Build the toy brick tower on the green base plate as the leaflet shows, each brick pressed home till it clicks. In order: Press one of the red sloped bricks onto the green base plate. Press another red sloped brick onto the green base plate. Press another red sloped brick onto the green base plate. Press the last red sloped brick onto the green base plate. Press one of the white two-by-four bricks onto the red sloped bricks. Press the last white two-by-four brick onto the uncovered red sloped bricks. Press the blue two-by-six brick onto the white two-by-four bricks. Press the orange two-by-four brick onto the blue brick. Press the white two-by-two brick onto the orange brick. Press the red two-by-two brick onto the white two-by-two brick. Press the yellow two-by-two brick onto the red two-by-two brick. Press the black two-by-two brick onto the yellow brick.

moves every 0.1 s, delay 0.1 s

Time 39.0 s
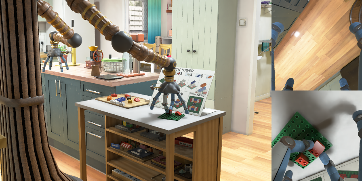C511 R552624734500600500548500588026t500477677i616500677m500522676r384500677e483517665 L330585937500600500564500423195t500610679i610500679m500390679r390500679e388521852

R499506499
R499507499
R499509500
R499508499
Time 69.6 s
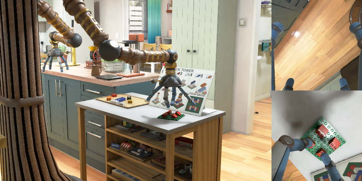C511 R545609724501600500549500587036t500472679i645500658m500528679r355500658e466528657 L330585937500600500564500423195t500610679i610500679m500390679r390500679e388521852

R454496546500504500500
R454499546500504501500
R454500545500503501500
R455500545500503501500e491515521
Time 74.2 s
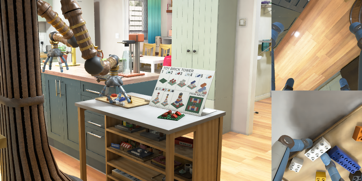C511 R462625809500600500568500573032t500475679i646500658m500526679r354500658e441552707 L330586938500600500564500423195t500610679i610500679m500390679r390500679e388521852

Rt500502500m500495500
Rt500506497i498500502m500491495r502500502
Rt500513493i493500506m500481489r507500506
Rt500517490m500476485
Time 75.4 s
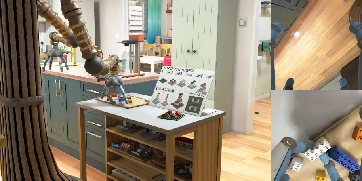C511 R463623809500600500568500573025t500478678i626500672m500523678r374500672e442552707 L330586938500600500564500423195t500610679i610500679m500390679r390500679e388521852

R516464485e512496490
R530469475500498500500e516494484
R541479466500497500500i497500501r504500501e516494478
R546489461500496500500e515493475
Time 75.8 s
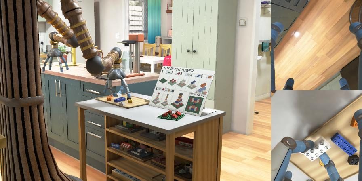C511 R475609799501600500567499575025t500478678i618500676m500523678r382500676e446550699 L330586938500600500564500423195t500610679i610500679m500390679r390500679e388521852

R547495460499496501500e516492475
R547498460499497501500e517491477
R547499460500497500500e517490477
R546500460500496500500e517488477
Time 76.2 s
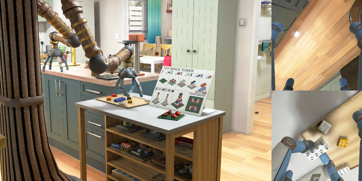C511 R493608784500600500563500578025t500478678i616500677m500523678r385500677e452547687 L330586938500600500564500423195t500610679i610500679m500390679r390500679e388521852

R546500460499496500500e518487479
R547499461499497499500e518487481
R546499461500497499500e518486482
R546499461500497500500e519485483
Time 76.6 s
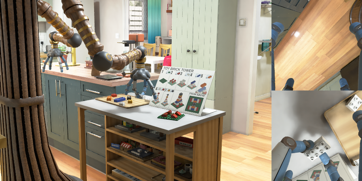C511 R516608765500600500558500582025t500478678i616500677m500523678r385500677e458541678 L330585937500600500564500423195t500610679i610500679m500390679r390500679e388521852

R547499461500497500500e520484485
R546499461500497500500e520483486
R546499461500496499500e520482488
R546500462500496499500e520481490
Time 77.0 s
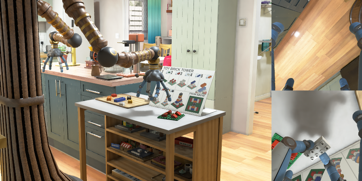C511 R534608750499600500554500584025t500478678i616500677m500523678r385500677e467534671 L330585937500600500564500423195t500610679i610500679m500390679r390500679e388521852

R545501462500497499500e521481493
R542504464500497499500
R536507469500497499500
R523509480500498499500
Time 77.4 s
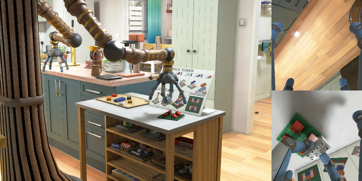C511 R554610734499600500549500587025t500478678i616500677m500523678r385500677e474527668 L330585937500600500564500423195t500610679i610500679m500390679r390500679e388521852

R510510490500498499500
R502506497
R499501499
hold
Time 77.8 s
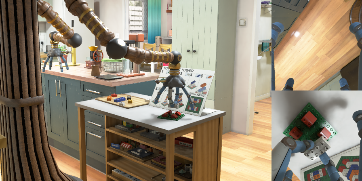C511 R559614730500600500547500588025t500478678i616500677m500523678r385500677e475526669 L330585937500600500564500423195t500610679i610500679m500390679r390500679e388521852

hold
hold
hold
R498499501
hold
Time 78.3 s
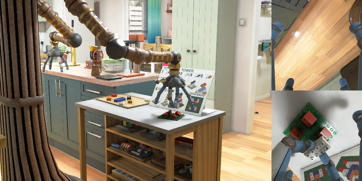C511 R558614730500600500547500588025t500478678i616500677m500523678r385500677e475526669 L330585937500600500564500423195t500610679i610500679m500390679r390500679e388521852

R498499501
hold
hold
hold
R499503499500498500500
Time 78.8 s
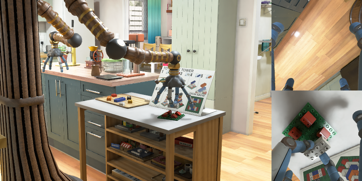C511 R558614731500600500547500588025t500478678i616500677m500523678r385500677e475526669 L330585937500600500564500423195t500610679i610500679m500390679r390500679e388521852

R499508498500497500500
R499510499500498500500
R498510500
R498507499
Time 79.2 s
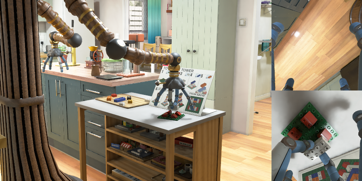C511 R558617730500600500544500590025t500478678i616500677m500523678r385500677e475527670 L330585937500600500564500423195t500610679i610500679m500390679r390500679e388521852

R499505499
R499504500
R499504500
R499506500
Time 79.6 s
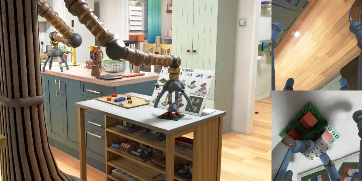C511 R558620730500600500544500590025t500478678i616500677m500523678r385500677e475527671 L330585937500600500564500423195t500610679i610500679m500390679r390500679e388521852

R499508500
R499509500
R499510500
hold
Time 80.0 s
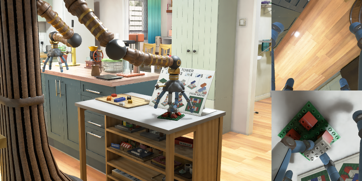C511 R558621730500600500545500590025t500478677i616500677m500522677r385500677e475527672 L330586937500600500564500423195t500610679i610500679m500390679r390500679e388521852

hold
R499503500t500513494i499500500m500481490e503498500
R499498499t500504498m500493497
R499498499t500499500i501500500m501500500
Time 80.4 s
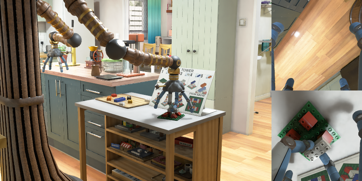C511 R558621730500600500544500590026t500478678i616500677m500523677r385500677e476527671 L330586937500600500564500423195t500610679i610500679m500390679r390500679e388521852

R498498500i501500500m500501500
Rt500499499m500501499
R498498500t500498499m500502499
R499497500t500494500i507500497m500506500r493500497
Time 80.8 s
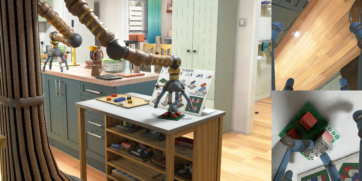C511 R558620730500600500544500590030t500475678i617500677m500525678r385500677e475527670 L330585937500600500564500423195t500610679i610500679m500390679r390500679e388521852

R499495500t500487501i517500490m500513501r482500490
R499489499t500483501i522500486m500517501r482500490
R498481500t500484501i519500487m500516501r484500490
R492469505500499500500i513500490m500511501r488500492
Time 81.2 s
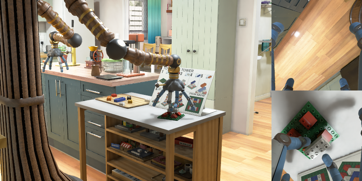C511 R558617730500600500545500590058t500460678i634500667m500538678r368500668e475526669 L330585937500600500564500423195t500610679i610500679m500390679r390500679e388521852

R483461512500497500500i508500494r490500493
R469466523500492500500i505500496r491500493e497500494
R457478533500487501500e496503499
R451489539500481501500e496505504
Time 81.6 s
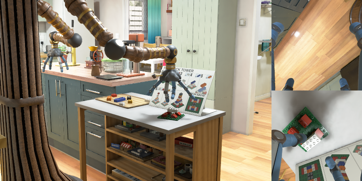C511 R549603738501600500537499593073t500453679i646500658m500546679r356500659e472527665 L330585937500600500564500423195t500610679i610500679m500390679r390500679e388521852

R449495540499476501500i501500499e497505507
R448498540500475501500e500504509
R449500540500475501500e502503510
R450500539500475501500e505502513
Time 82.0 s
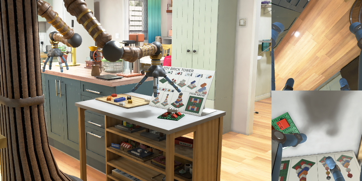C511 R527601755501600500503500600073t500453679i645500659m500546679r354500658e471529667 L330585937500600500564500423195t500610679i610500679m500390679r390500679e388521852

R450499540500475501500e507501517
R451499542500475501500e509499522
R454500544501475501500e512498528
R461500549501475501500
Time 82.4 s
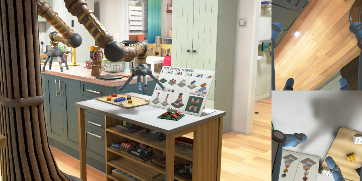C511 R506601774500600499465501594073t500453679i645500659m500546679r354500658e475529676 L330585937500600500564500423195t500610679i610500679m500390679r390500679e388521852

R469499553501477500500
R482499555500483500500e512499552
R496499555500489500500
R511500555501494500500
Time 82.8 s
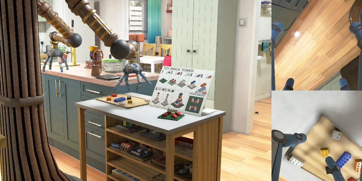C511 R495601797500600499438501579073t500453679i645500659m500546679r354500658e481528698 L330586937500600500564500423195t500610679i610500679m500390679r390500679e388521852

R524500554
R533504552
R535510549
R531520541
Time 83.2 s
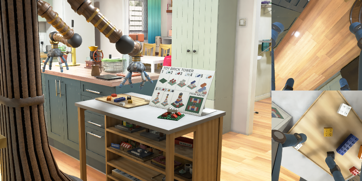C511 R506603821499600498435501576073t500453679i645500659m500546679r354500658e486519723 L330586938500600500564500423195t500610679i610500679m500390679r390500679e388521851

R525530530
R515529516
R507521504
R503512498
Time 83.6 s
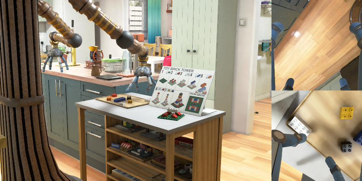C511 R514615834499600499435501576073t500453679i645500659m500546679r354500658e483517738 L330586938500600500564500423195t500610679i610500679m500390679r390500679e388521852

hold
hold
hold
hold
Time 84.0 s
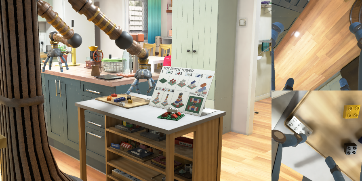C511 R515617833500600500436500577073t500453679i645500659m500546679r354500658e483518737 L330586938500600500564500423195t500610679i610500679m500390679r390500679e388521852

hold
R500499498
R501499497
hold
hold
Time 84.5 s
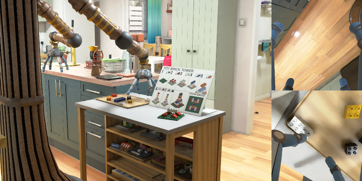C511 R515617833500600500436500577073t500453679i645500659m500546679r354500658e483518737 L330586938500600500564500423195t500610679i610500679m500390679r390500679e388521852

hold
R499505498
R499511498
R499512498
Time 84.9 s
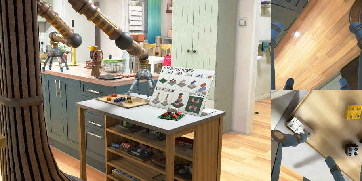C511 R515619833500600500436500577073t500453679i645500659m500546679r354500658e482518738 L330586938500600500564500423195t500610679i610500679m500390679r390500679e388521852

R499510498
R499507499
R497503501
R492501505
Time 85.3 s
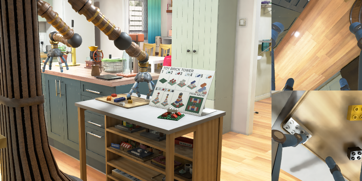C511 R515622833501600500436501577073t500453679i645500659m500546679r354500658e481519740 L330586938500600500564500423195t500610679i610500679m500390679r390500679e388521852

R487501510
R483501514
R482501515
R484501513501500501500
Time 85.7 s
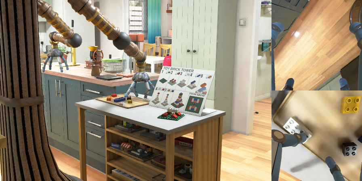C511 R508622840501600499436501577074t500453679i645500659m500546679r354500658e478518745 L330586938500600500564500423195t500610679i610500679m500390679r390500679e388521852

R488500509
R493495503t500500501
R498490498
R506487491
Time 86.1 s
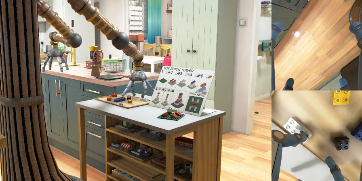C511 R506620841500600500436500577074t500453679i645500659m500546679r354500658e478518745 L330586938500600500564500423195t500610679i610500679m500390679r390500679e388521851

R512488484e510496488
R518491477t500500499
R521494474
R517498478
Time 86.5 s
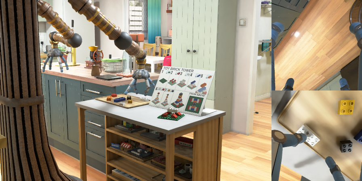C511 R514617832500600500436500577073t500453679i645500659m500546679r354500658e482519736 L330586938500600500564500423195t500610679i610500679m500390679r390500679e388521852

R511499485
R505499492
hold
hold
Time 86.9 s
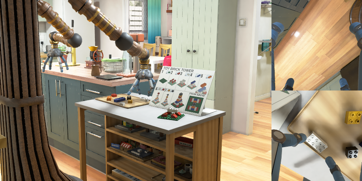C511 R516617830500600500436500577074t500453679i645500659m500546679r354500658e483519733 L330586938500600500564500423195t500610679i610500679m500390679r390500679e388521852

R500505499
R500511498
R500514498
R500515499
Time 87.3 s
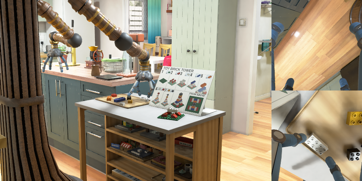C511 R516621829500600500436500577074t500453679i645500659m500546679r354500658e482520735 L330586938500600500564500423195t500610679i610500679m500390679r390500679e388521852

R499513499
R499508499
R500503499
hold
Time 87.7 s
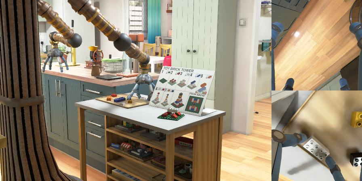C511 R516625830500600500436500577074t500453679i645500659m500546679r354500658e480520737 L330586938500600500564500423195t500610679i610500679m500390679r390500679e388521852

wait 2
Rt500505500m500495500
Rt500510500
Rt500510500m500495500
Rt500504500m500495500
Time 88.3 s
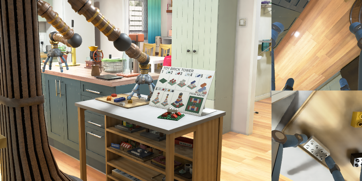C511 R516625830500600500436500577063t500460679i645500659m500542679r354500658e480520737 L330586938500600500564500423195t500610679i610500679m500390679r390500679e388521852

Rm500498499
Rt500506497i499500500m500487495r503500503
Rt500514494i496500504m500478491r507500506
Rt500519491i492500506m500473488
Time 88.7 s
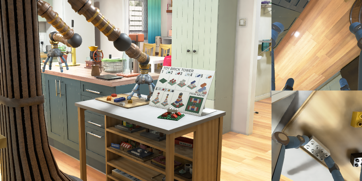C511 R516625830500600500436500577059t500461679i642500661m500540678r355500659e480520737 L330586938500600500564500423195t500610679i610500679m500390679r390500679e388521852

Ri492500506r508500506
Rt500519492i492500506m500473488r508500506
Ri492500505r508500506
Ri492500505r508500505
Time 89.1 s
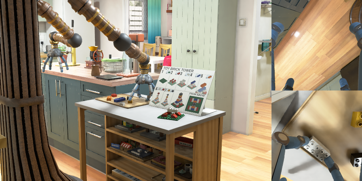C511 R516625830500600500436500577057t500463678i633500668m500539678r365500666e480520737 L330586938500600500564500423195t500610679i610500679m500390679r390500679e388521852

R499495498i493500504r508500505
R499488498i492500505r508500505
R499477492i492500504r508500505
R497465482500499500500e513498473
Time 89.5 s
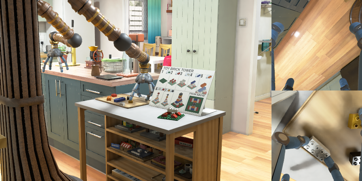C511 R516622829500600500436500577057t500463678i625500673m500539678r374500673e482520733 L330586938500600500564500423195t500610679i610500679m500390679r390500679e388521852

R493465468500496500500i496500502e509505460
R491475454500492501500i495500502r501500500e501513451
R489485445500489501500e496515447
R488493442499487501500e494512446
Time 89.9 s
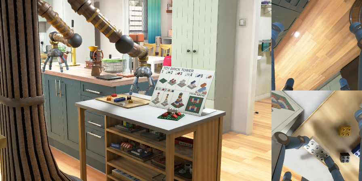C511 R513609814501600501430500571057t500463678i618500676m500539678r379500675e483525710 L330586938500600500564500423195t500610679i610500679m500390679r390500679e388521852

R488498442499486501500r503500501e487514449
R490500442499486501500e484513451
R492500442499487501500r504500502e486506451
R498500439499490501500e489500450
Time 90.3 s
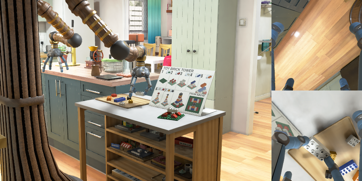C511 R509608790501600501417500555057t500463678i616500677m500539678r382500676e476531686 L330585937500600500564500423195t500610679i610500679m500390679r390500679e388521852

R504501436499493501500
R512501436
R519500438
R526500442
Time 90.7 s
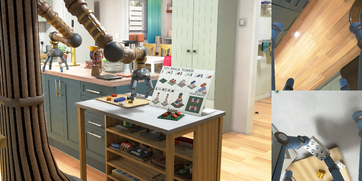C511 R512608763501600501412500548057t500463678i616500677m500539678r384500677e470529664 L330585937500600500564500423195t500610679i610500679m500390679r390500679e388521852

R532500446
R538500449
R542499453499500500500
R544500455
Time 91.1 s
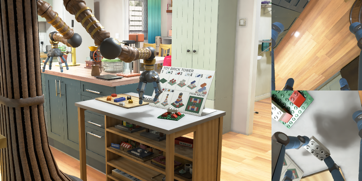C511 R529608737500600501412499548057t500463678i616500677m500539678r384500677e470522652 L330585937500600500564500423195t500610679i610500679m500390679r390500679e388521852

R544501456
R541503459
R536506463
R524510475
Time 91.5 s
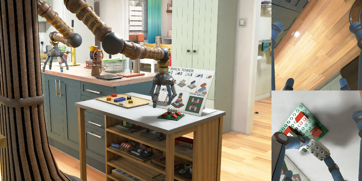C511 R546610721499600500412499548057t500463678i616500677m500539678r384500677e473517649 L330585937500600500564500423195t500610679i610500679m500390679r390500679e388521852

R512511488
R502507497
hold
hold
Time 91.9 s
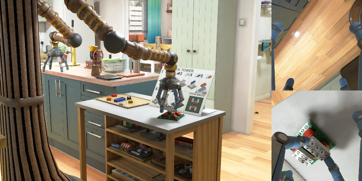C511 R551614716499600500412499548057t500463678i616500677m500539678r384500677e474517650 L330585937500600500564500423195t500610679i610500679m500390679r390500679e388521852

hold
hold
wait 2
R498499501
hold
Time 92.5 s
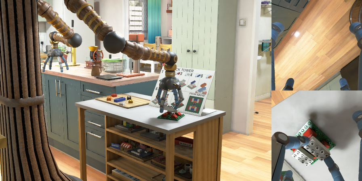C511 R551614716500600500412500548057t500463678i616500677m500539678r384500677e474517650 L330585937500600500564500423195t500610679i610500679m500390679r390500679e388521852

hold
hold
R499503500500499500500
R499508500
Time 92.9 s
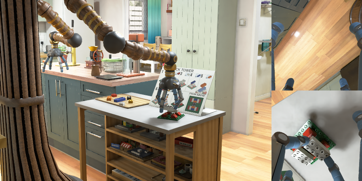C511 R551614716500600500412500548057t500463678i616500677m500539678r384500677e474517650 L330585937500600500564500423195t500610679i610500679m500390679r390500679e388521852

R499510500500499500500
R499510500
R499508500
R499505501m499474489r501500500
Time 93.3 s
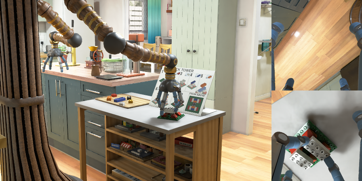C511 R551619717500600500412500547057t500463678i616500677m500539678r384500677e474519652 L330585937500600500564500423195t500610679i610500679m500390679r390500679e388521852

R499503500
R498505500
R498507500
R498509500
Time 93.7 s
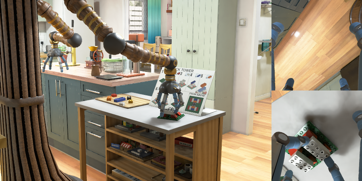C511 R551620717500600500412500547057t500463678i616500677m500540678r385500677e474519653 L330585937500600500564500423195t500610679i610500679m500390679r390500679e388521852

R499509500
R498511500m500472488
hold
hold
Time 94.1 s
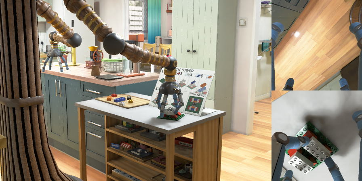C511 R551621716500600500412500547057t500463678i616500677m500540678r385500677e474519653 L329586937500600500564500423195t500610679i610500679m500390679r390500679e388521852

hold
R498504500t500513495m500479492
R498499500t500505498m500492498
R499498500t500500499m500501500
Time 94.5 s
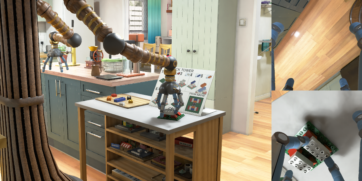C511 R551620717500600500412500547059t500462678i616500677m500540678r385500677e474519653 L330586937500600500564500423195t500610679i610500679m500390679r390500679e388521852

Rt500499500
Rt500499500m500501500
R498498500t500498500m500501500
R498497500t500495500i505500497m500504500r494500497
